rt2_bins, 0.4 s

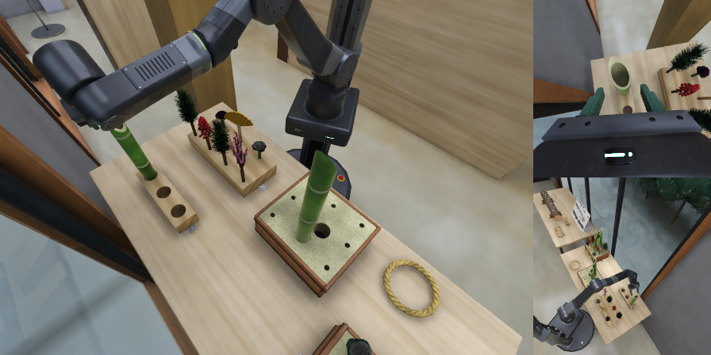R 569 -480 336, -33 -47 -82, -83 56 0, 66. Camera 880 38 736, -55 -19 -82, -33 95 0

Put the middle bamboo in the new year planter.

0 115 108 94 128 128 128 103
